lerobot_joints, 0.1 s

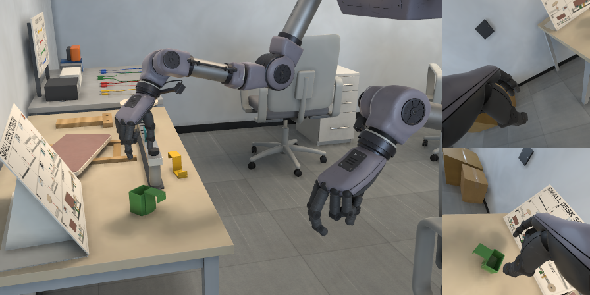R joints 24 -2 81 16 -73 -29, 602 -201 926, -1 0 -100, 87 49 -1, 41, tips 15 9 125, 24 86 126, 5 43 82, -11 40 66, -27 38 59. L joints -17 18 123 11 -69 10, 390 330 931, 0 0 -100, -100 0 0, 47, tips 15 -16 125, 23 -77 126, 5 -78 126, -11 -40 66, -27 -38 59. Torso joints 567. Base. Camera 868 922 1336, -38 -86 -34, -91 41 -1
{"right_j1.pos": 24.1, "right_j2.pos": -2.3, "right_j3.pos": 81.1, "right_j4.pos": 15.7, "right_j5.pos": -72.9, "right_j6.pos": -29.3, "right_grip.pos": 42, "right_thumb_x.pos": 14.8, "right_thumb_y.pos": 8.8, "right_thumb_z.pos": 124.8, "right_index_x.pos": 24.0, "right_index_y.pos": 85.8, "right_index_z.pos": 126.2, "right_middle_x.pos": 5.0, "right_middle_y.pos": 43.4, "right_middle_z.pos": 81.7, "right_ring_x.pos": -11.3, "right_ring_y.pos": 40.1, "right_ring_z.pos": 66.1, "right_little_x.pos": -27.1, "right_little_y.pos": 37.8, "right_little_z.pos": 59.3, "left_j1.pos": -16.7, "left_j2.pos": 17.8, "left_j3.pos": 123.4, "left_j4.pos": 11.4, "left_j5.pos": -68.8, "left_j6.pos": 10.1, "left_grip.pos": 48, "left_thumb_x.pos": 15.1, "left_thumb_y.pos": -16.0, "left_thumb_z.pos": 124.5, "left_index_x.pos": 23.2, "left_index_y.pos": -77.3, "left_index_z.pos": 125.5, "left_middle_x.pos": 5.0, "left_middle_y.pos": -77.8, "left_middle_z.pos": 125.6, "left_ring_x.pos": -11.3, "left_ring_y.pos": -40.4, "left_ring_z.pos": 65.7, "left_little_x.pos": -27.0, "left_little_y.pos": -37.6, "left_little_z.pos": 59.2, "t1.pos": 567.4, "forward.pos": 0.0, "left.pos": 0.0, "turn_left.pos": 0.0}

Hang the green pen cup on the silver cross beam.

{"right_j1.pos": 24.0, "right_j2.pos": -2.2, "right_j3.pos": 81.1, "right_j4.pos": 15.7, "right_j5.pos": -72.9, "right_j6.pos": -29.3, "right_grip.pos": 91, "right_thumb_x.pos": 14.8, "right_thumb_y.pos": -10.7, "right_thumb_z.pos": 123.3, "right_index_x.pos": 25.5, "right_index_y.pos": 103.6, "right_index_z.pos": 125.1, "right_middle_x.pos": 5.0, "right_middle_y.pos": 91.0, "right_middle_z.pos": 124.4, "right_ring_x.pos": -11.5, "right_ring_y.pos": 40.1, "right_ring_z.pos": 66.2, "right_little_x.pos": -27.4, "right_little_y.pos": 37.7, "right_little_z.pos": 59.4, "left_j1.pos": -16.7, "left_j2.pos": 17.8, "left_j3.pos": 123.4, "left_j4.pos": 11.4, "left_j5.pos": -68.8, "left_j6.pos": 10.1, "left_grip.pos": 48, "left_thumb_x.pos": 15.0, "left_thumb_y.pos": -16.1, "left_thumb_z.pos": 124.5, "left_index_x.pos": 23.3, "left_index_y.pos": -77.8, "left_index_z.pos": 125.5, "left_middle_x.pos": 5.0, "left_middle_y.pos": -78.6, "left_middle_z.pos": 125.6, "left_ring_x.pos": -11.5, "left_ring_y.pos": -40.4, "left_ring_z.pos": 65.8, "left_little_x.pos": -27.1, "left_little_y.pos": -37.7, "left_little_z.pos": 59.1, "t1.pos": 567.4, "forward.pos": 0.1, "left.pos": -0.3, "turn_left.pos": 0.0}
